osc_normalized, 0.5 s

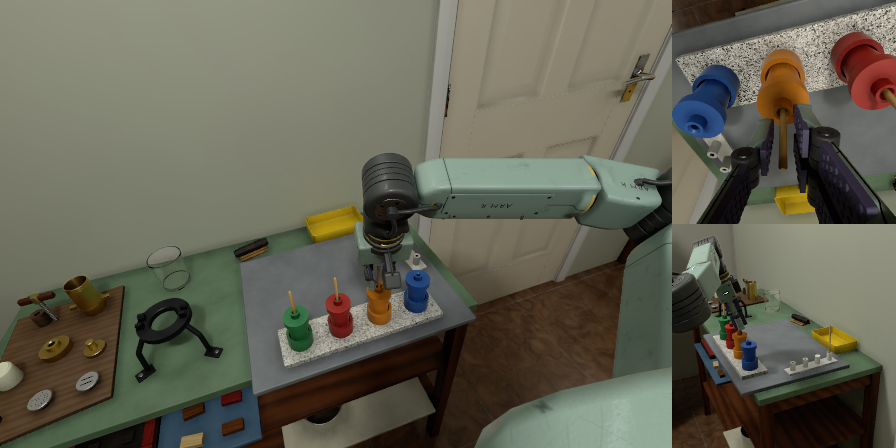R 617 160 146, 30 3 -95, -9 100 0, 17. Base. Camera 184 201 596, 80 6 -60, 1 -100 -8

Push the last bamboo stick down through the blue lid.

[0.092, -0.020, 0.512, 0.006, -0.015, -0.013, 0.64, 0.000, 0.000, 0.000]
